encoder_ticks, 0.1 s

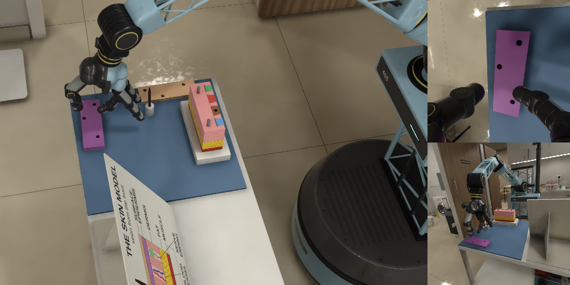R joints 22 54 35 65 -36 52 -163, 985 -73 910, 30 -3 -95, -95 3 -30, 36, tips 0 -31 176, 30 123 158, 0 29 178, -30 124 157. Torso joints 408. Camera 1026 1064 2237, -19 -58 -79, -97 22 7
2295,2667,2441,2792,1635,2640,199,36,0,-31,176,30,123,158,0,29,178,-30,124,157,408

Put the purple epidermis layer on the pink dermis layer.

2260,2744,2448,2642,1665,2810,141,37,0,-32,176,30,125,157,0,29,178,-30,125,157,408
